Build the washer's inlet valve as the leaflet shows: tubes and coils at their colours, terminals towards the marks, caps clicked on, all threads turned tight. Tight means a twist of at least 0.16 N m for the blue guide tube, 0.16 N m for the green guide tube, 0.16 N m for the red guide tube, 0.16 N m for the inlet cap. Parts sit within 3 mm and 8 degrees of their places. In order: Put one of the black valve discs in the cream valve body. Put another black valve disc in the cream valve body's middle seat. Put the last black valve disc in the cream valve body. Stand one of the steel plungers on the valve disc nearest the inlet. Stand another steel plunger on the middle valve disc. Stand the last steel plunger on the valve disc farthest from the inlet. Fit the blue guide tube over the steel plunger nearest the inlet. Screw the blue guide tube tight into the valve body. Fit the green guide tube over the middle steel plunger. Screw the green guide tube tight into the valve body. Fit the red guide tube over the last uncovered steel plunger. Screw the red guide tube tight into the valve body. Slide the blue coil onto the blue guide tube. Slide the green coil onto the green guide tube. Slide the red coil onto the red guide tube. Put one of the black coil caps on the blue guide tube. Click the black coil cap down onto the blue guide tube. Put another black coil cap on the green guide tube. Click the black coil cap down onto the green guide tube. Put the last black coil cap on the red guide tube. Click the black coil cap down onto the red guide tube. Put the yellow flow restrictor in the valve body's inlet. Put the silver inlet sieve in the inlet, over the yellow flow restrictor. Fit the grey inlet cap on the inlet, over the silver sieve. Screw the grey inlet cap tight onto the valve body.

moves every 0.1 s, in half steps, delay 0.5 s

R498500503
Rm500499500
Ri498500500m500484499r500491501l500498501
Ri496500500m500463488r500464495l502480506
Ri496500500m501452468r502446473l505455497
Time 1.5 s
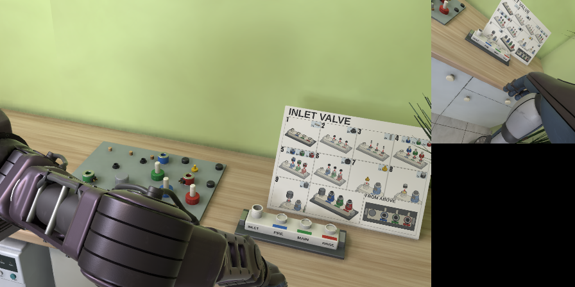C531 R521666401500600500557500582081t513490603i518589604m503590605r489590602l476588586e483578339

Ri497500500m502463463r502455456l506448474
Rm502483472l504465460
Rr501496480
Rm500498494l500499486
Rm500500496r500500498l501500498
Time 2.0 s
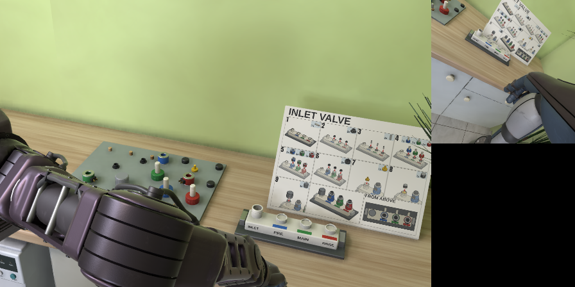C531 R521666401499600500557500582074t513490603i515589604m503563600r489567602l477577590e483578339

R496500505502502501500r500501496l500501498
R489502519510506510500r500501497
R473504544525514523500
R457502570542524541500r500500499
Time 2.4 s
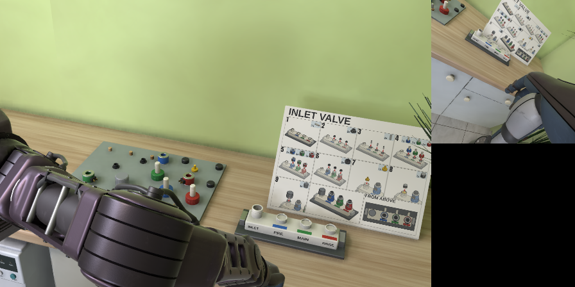C531 R521666401500600500557500582061t513489603i513589604m505537566r492533560l482532553e483579339

R443494592558534557500
R436482609568542574500e534538517
R435466616576548592500e540544524
R446452612580554608500
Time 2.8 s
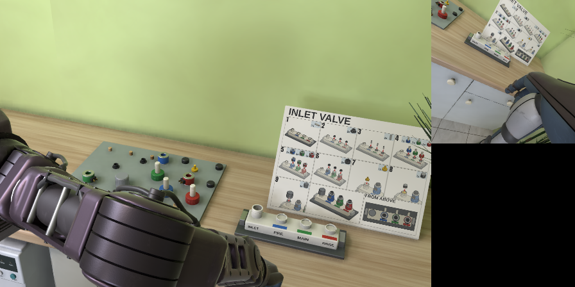C531 R519667403495600506559499581061t513489603i513589604m505537563r492534556l482533551e483579339

R462440601582556622500
R483438584582556632500
R504446562580554635500
R522462538574552630500
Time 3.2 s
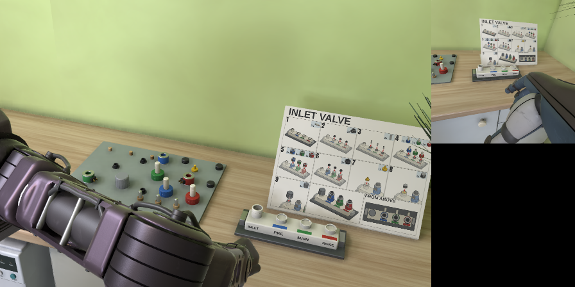C531 R507663424461577551579499561061t513489603i513589604m505537563r492534556l482533550e488586340

R530480520570548625500
R532500506564544616500
R530516497556540600500
R523524492546534583500
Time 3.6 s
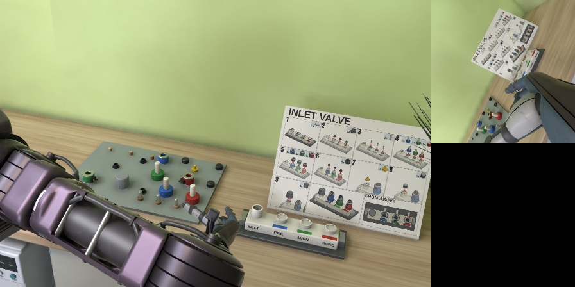C531 R501649445459491591580546540061t513489603i513589604m505537563r492534556l482533550e496598346

R515524489536528563500
R509520491527520544500
R504512495517512525500
R500506500506506509500
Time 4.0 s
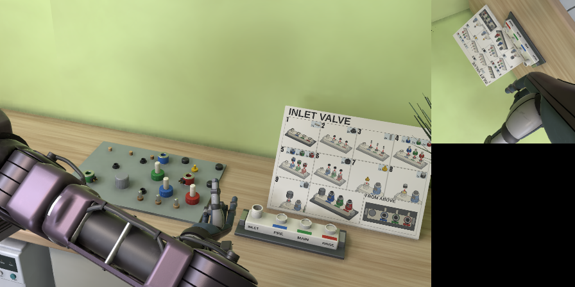C531 R510644447523439576537578551061t513489603i513589604m505537563r492534556l482533550e501611353

hold
R499498502500500500500
hold
hold
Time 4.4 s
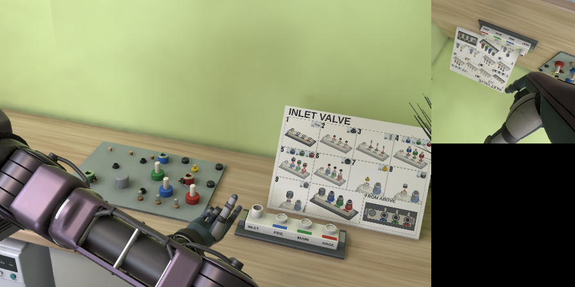C531 R514649444561441553515574565061t513489603i513589604m505537563r492534556l482533550e503618358

R500500503500502503500
R508502506503504507500
R520506510507508515500e506500512
R534510515511514525500
R546512519516520536500
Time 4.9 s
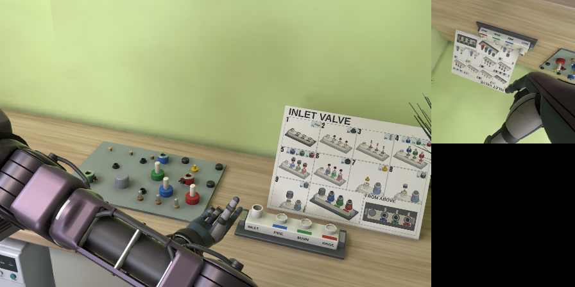C531 R515649444563441551515574566061t513489603i513589604m505537563r492534556l482533550e503619358

R551512522521524542500
R556512526527528552500e512506531
R555512530532530558500e515500541
R551512535536534563500e515500543
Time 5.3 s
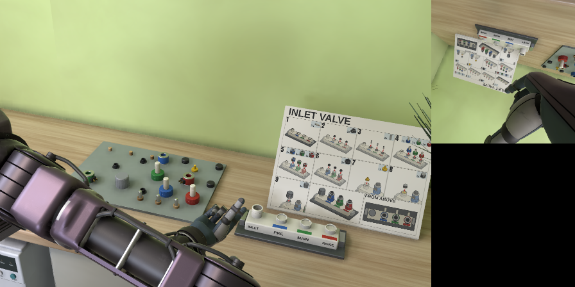C531 R518650445569445547512572568061t513489603i513589604m505537563r492534556l482533550e504620359

R544510542542538568500e516500549
R533504546546540573500e517494552
R520496551549540575500e516488553
R502488556550540578500e514480555
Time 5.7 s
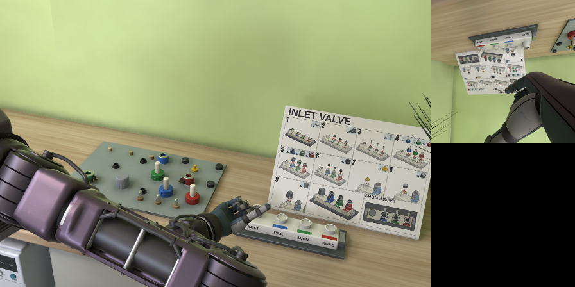C531 R530654449591465524503562578061t513489603i513589604m505537563r492534556l482533550e506622365

R485478561550538578500e513474554
R469466566550538578500e511470553
R456458567545536577500e508464553
R446448564540534574500e506460549
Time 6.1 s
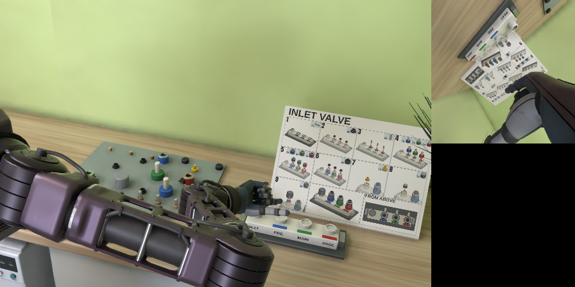C531 R539657456599511494502536593061t513489603i513589604m505537563r492534556l482533550e510621375

R438440559535530570500e504460542
R432436552530526564500e503462534
R434434546525522558500e501464533
R439438537520518551500
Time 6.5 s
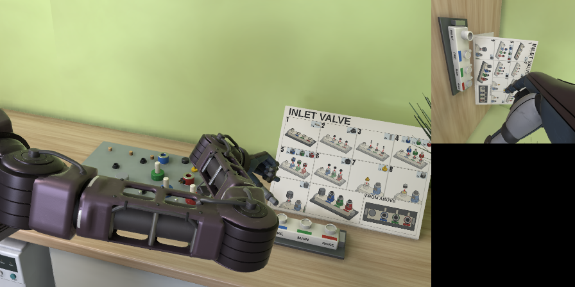C531 R535654469574565483518506598061t513489603i513589604m505537563r492534556l482533550e512617387

R444446529515514541500e498474520
R456456520510510530500e498474513
R469468512506506522500
R481482506503502512500
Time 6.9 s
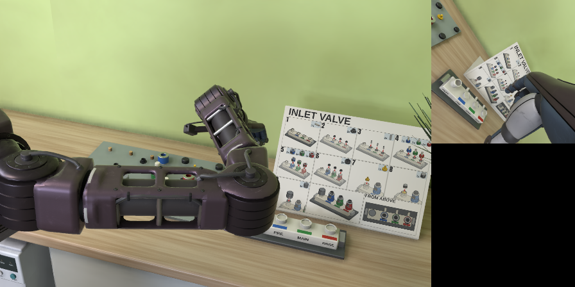C531 R522642481531595491538496592061t513489603i513589604m505537563r492534556l482533550e513608397

hold
R497498500500500500500
hold
hold
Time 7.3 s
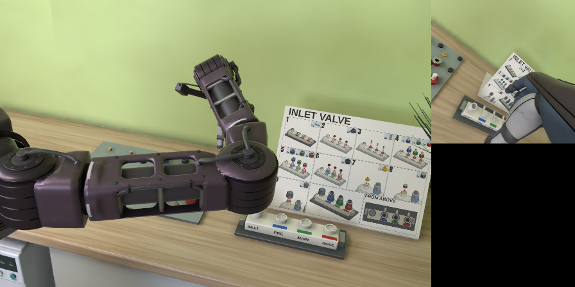C531 R511632487504600499548499588061t513489603i513589604m505537563r492534556l482533550e513602402

hold
hold
R493498500
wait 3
B500499501
B500497506
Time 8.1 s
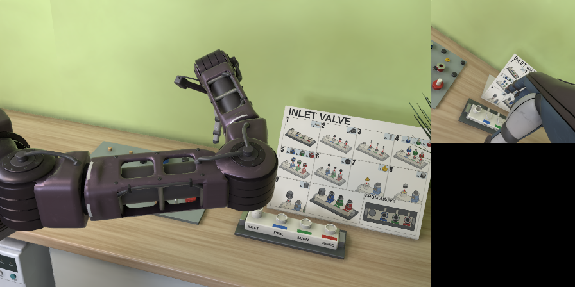C531 R510631488500600500548500588061t513489603i513589604m505537563r492534556l482533550e513602403

B500492516
B500487526
B500482536
B501477545
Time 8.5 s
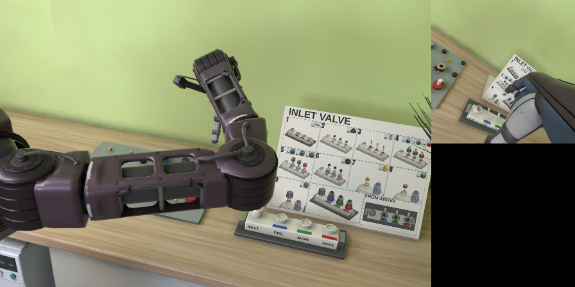C531 R509631488500600500548500588061t513489603i513589604m505537563r492534556l482533550e513601403

B501473554
B501470561
B502466568
B502463573
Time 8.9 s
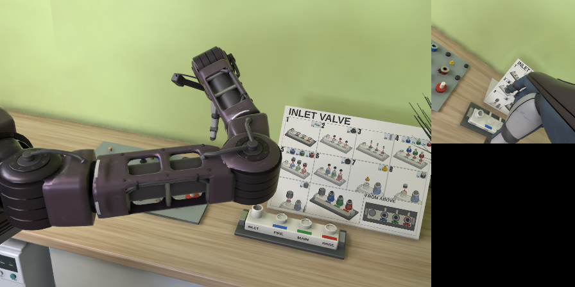C531 R507630492500600500543500590061t513489603i513589604m505537563r492534556l482533550e515602406

B502462577
B502460581
B503459582
B503459581
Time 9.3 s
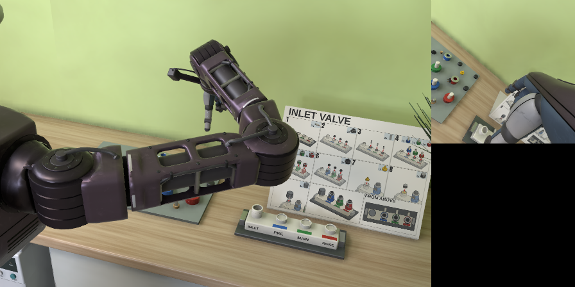C531 R501630503500600500528500596061t513489603i513589604m505537563r492534556l482533550e522602419

B503459581
B502460579
B502462576
B502464573
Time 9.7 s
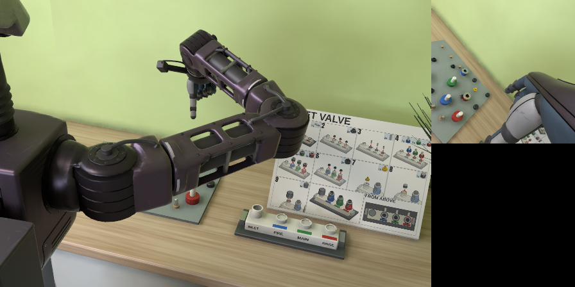C531 R490630518500600500505500600061t513489603i513589604m505537563r492534556l482533550e530602440

B502467567
B501470560
B501474552
B500479543
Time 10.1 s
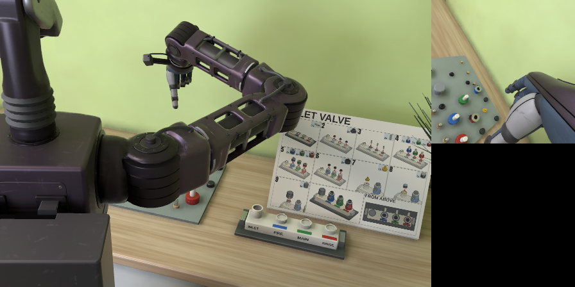C531 R475631529500600500481500598061t513489603i513589604m505537563r492534556l482533550e532601463

B500483533
B500488524
B500493514
hold
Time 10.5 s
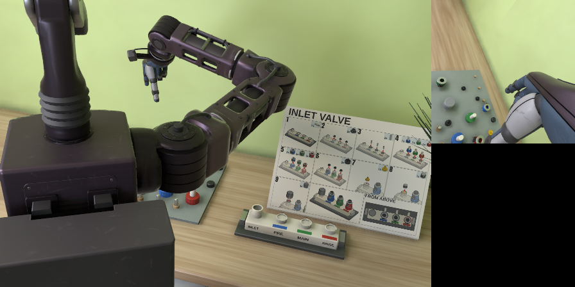C531 R461631536500600500463500593061t513489603i513589604m505537563r492534556l482533550e529601483

hold
hold
hold
hold
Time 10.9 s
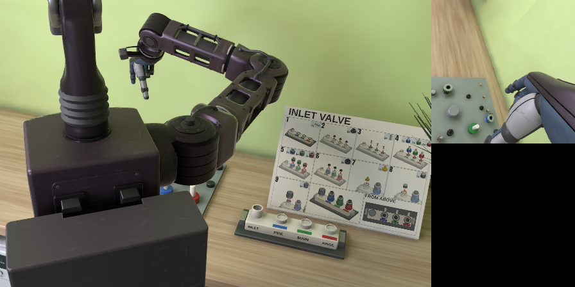C531 R454631538500600500455500589061t513489603i513589604m505537563r492534556l482533550e527601493

hold
hold
hold
R498500496
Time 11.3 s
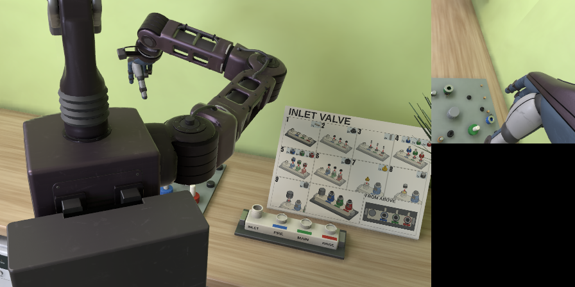C531 R453630538500600500454500589061t513489603i513589604m505537563r492534556l482533550e526601494

R498506496e500510500
R500518497e500520500
R498530499e501530498
R498540499e501540498
R498550496e501550498
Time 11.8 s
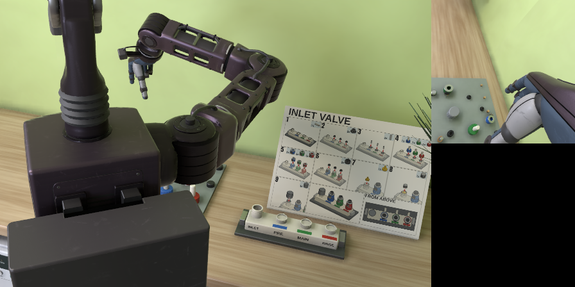C531 R454631538500600500454500589061t513489603i513589604m505537563r492534556l482533550e526602493

R498556496e502552497
R500554497e502550497
R500550497e500550500
R497544498e500548500
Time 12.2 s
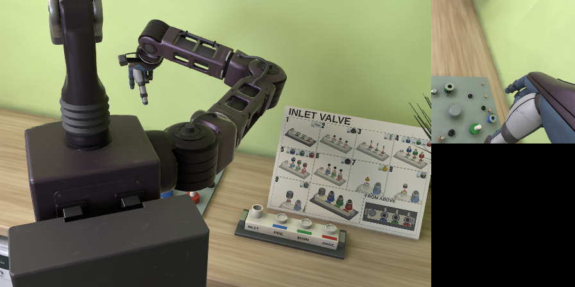C531 R454635538500600500454500589061t513489603i513589604m505537563r492534556l482533550e526605493

R497544498e500548500
R498544499e501546498
R500548497e502548497
R500546497e502546497
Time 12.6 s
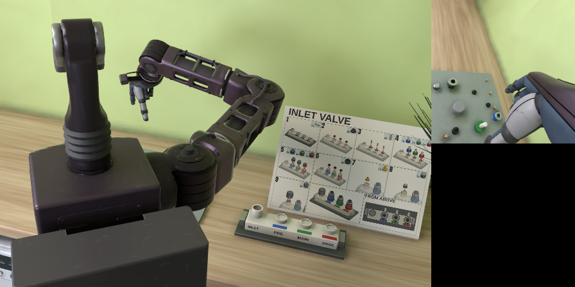C531 R454647538500600500454500589061t513489603i513589604m505537563r492534556l482533550e527616493

R498546496e501548498
R498544496e500548500
R497544498e500548500
R498546499e501548498
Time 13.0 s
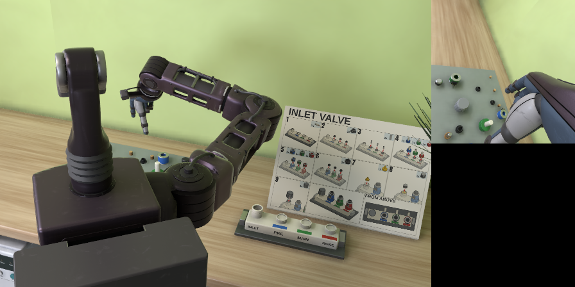C531 R454657538500600500454500589061t513489603i513589604m505537563r492534556l482533550e527626493

R500546497e501548498
R500544497e502546497
R500540497e500544500
R498530499e500538500
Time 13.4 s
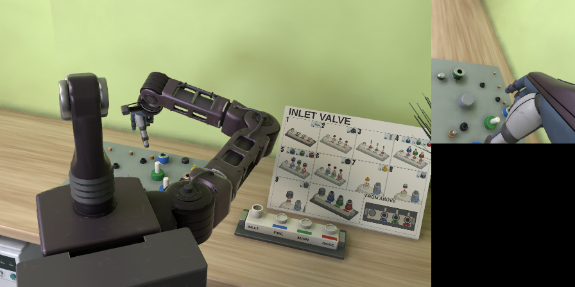C531 R454666538500600500454500589061t513489603i513589604m505537563r492534556l482533550e527635493

R497520498e500528500
R498510496
hold
R500500497
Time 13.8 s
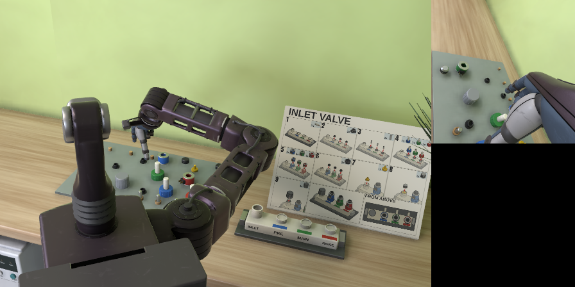C531 R454676538500600500454500589061t513489603i513589604m505537563r492534556l482533550e527645493

hold
hold
R498500503t500510501i500490501
R497506508t500512501i500489501e497494500
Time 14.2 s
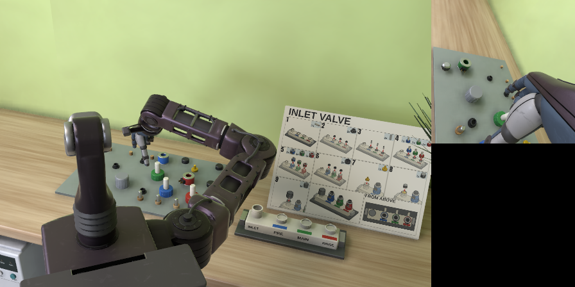C531 R454680538500600500454500589061t513489603i513589604m505537563r492534556l482533550e526651494

R495532516500498500500t500513501i500486501e500500500
R496558522500496500500t500512500i500487500e503514500
R498570520500496500500t500512500i500487500
R498568513500496500500t500513500i500488500
R498554506t500511500i500489500
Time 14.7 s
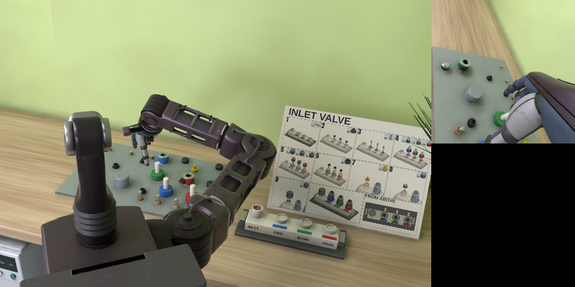C531 R454680539500600500454500589053t513494604i513583605m505537563r492534556l482533550e526651494

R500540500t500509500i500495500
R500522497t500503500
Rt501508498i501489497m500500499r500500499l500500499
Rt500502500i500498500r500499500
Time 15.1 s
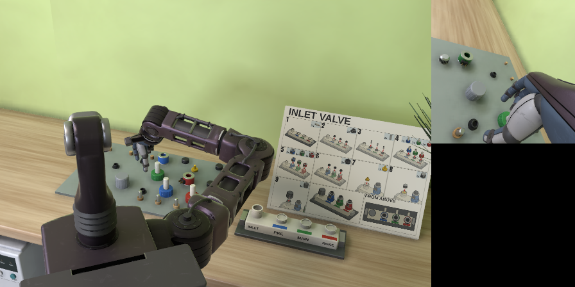C531 R453692543500600499452501588030t513509605i513567605m505537563r492534556l482533550e526653494

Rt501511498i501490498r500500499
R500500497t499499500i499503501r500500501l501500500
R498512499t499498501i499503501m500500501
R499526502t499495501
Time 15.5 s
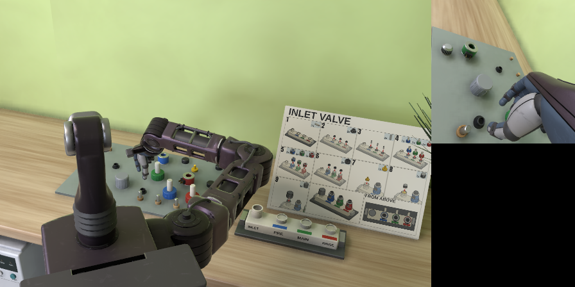C531 R453699544500600500452500587017t513519605i513560605m505537563r492534556l482533550e526657494

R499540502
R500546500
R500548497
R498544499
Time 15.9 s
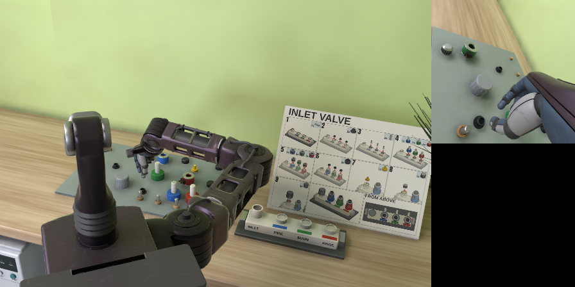C531 R453699544500600500452500587008t513525603i513554604m505537562r492534555l482533550e526657494

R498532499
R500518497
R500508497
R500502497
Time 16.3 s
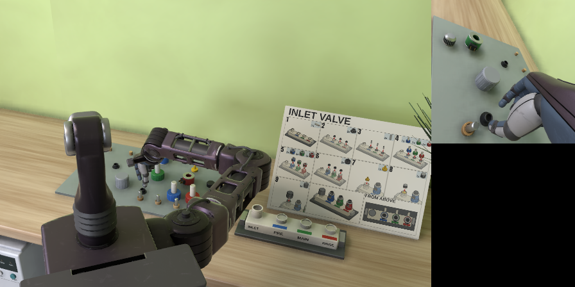C531 R453708544500600500451500587014t512521604i513557605m505537563r492534556l483533550e526661494

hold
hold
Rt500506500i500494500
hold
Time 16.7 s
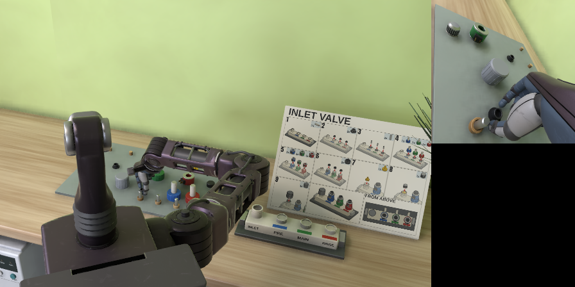C531 R453714544500600500452500587014t512521604i513558605m505537563r492534556l483533550e525664494

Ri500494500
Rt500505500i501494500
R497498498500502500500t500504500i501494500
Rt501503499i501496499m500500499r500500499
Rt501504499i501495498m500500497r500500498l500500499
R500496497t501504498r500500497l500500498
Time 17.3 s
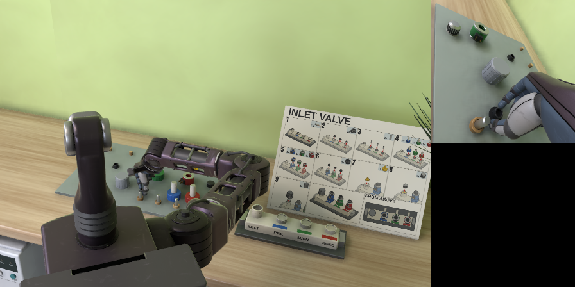C531 R453714544500600500452500587008t512524604i513554606m505537563r492534556l483533550e525664494

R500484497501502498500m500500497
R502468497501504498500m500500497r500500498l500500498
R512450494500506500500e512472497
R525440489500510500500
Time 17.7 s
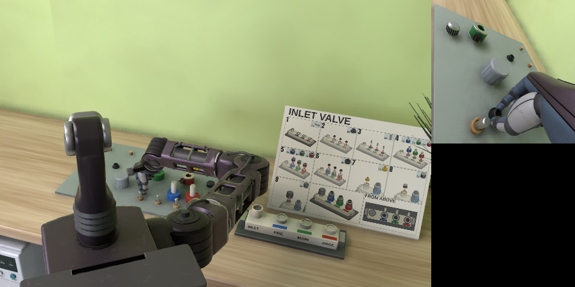C531 R453714544500600500452500588005t512526605i513551606m505537563r492534556l483533550e525664494

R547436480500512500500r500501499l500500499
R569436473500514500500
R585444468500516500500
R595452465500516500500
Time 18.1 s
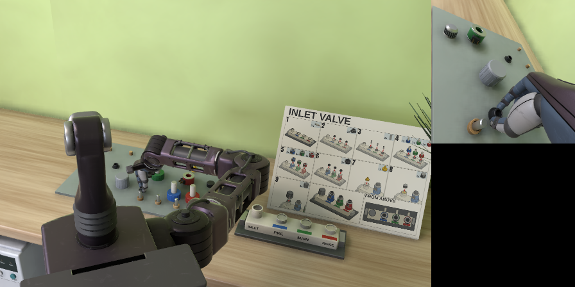C531 R453711544500600500453500589005t513526604i514550606m505537559r492534553l482533548e525663494

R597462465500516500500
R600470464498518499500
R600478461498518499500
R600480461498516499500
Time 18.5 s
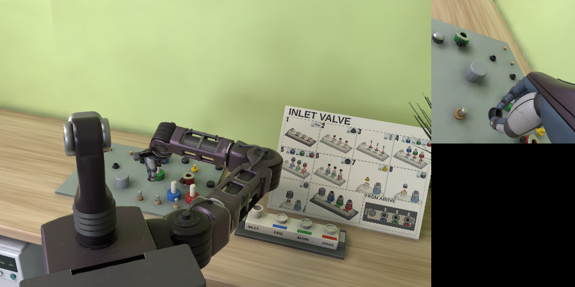C531 R463698541500600500461500592005t513526604i514550606m505537558r492534552l482533547e533657490

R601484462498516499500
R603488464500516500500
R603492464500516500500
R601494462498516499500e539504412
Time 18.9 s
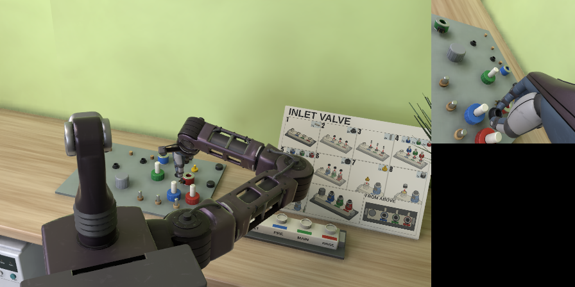C531 R483690534500600500472499596005t513526604i514550606m505537558r492534552l482533546e548654477

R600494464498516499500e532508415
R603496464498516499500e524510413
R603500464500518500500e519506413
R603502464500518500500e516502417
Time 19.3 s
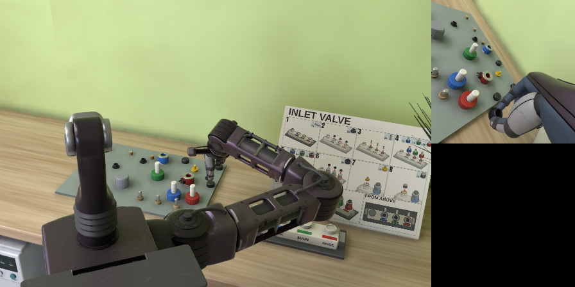C531 R504687526500600501484499599005t513526604i514550606m505537558r492534552l482533546e560654460

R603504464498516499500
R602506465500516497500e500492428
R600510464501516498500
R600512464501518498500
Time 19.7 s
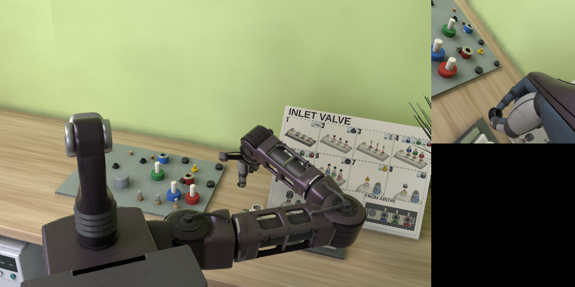C531 R526686519500600500495500600005t513526604i514550606m505537558r492534552l482533546e567655441

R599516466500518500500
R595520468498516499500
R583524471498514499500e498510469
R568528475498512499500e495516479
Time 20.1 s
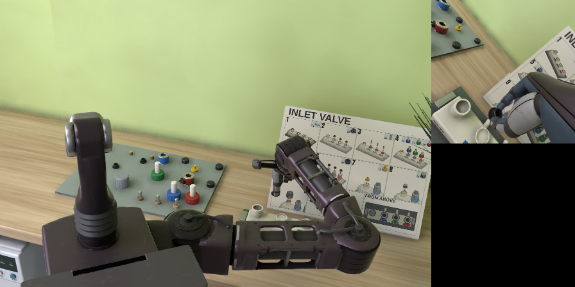C531 R548687511499600500508500600005t513526604i514550606m505537558r492534552l482533546e568655425

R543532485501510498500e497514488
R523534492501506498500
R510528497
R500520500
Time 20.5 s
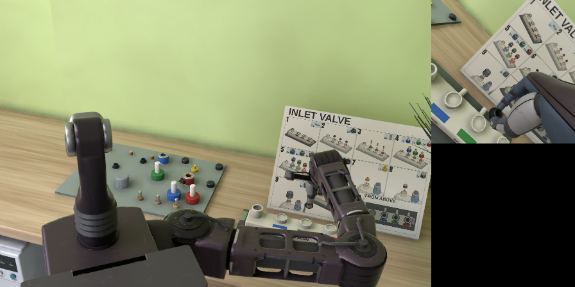C531 R569690504499600500519500598005t513526604i514550606m505537558r492534552l482533546e568655414

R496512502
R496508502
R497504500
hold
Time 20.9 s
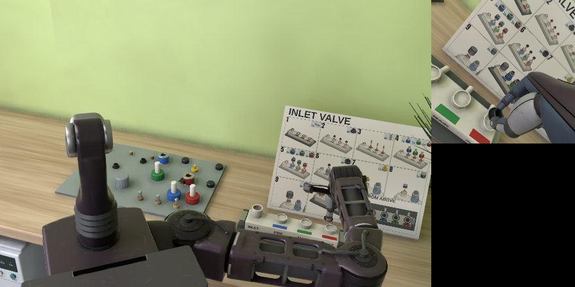C531 R580697500500600501526500596005t513526604i514550606m505537558r492534552l482533546e567657410

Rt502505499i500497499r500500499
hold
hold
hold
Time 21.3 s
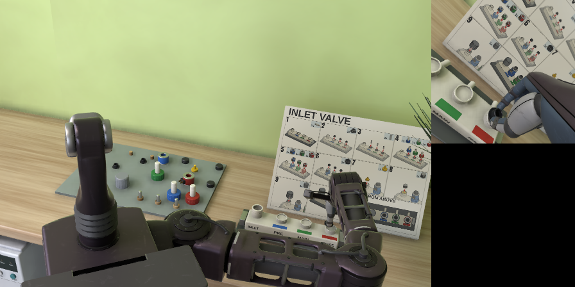C531 R580700500500600501526500596005t513526604i514550606m505537558r492534552l482533546e567658410

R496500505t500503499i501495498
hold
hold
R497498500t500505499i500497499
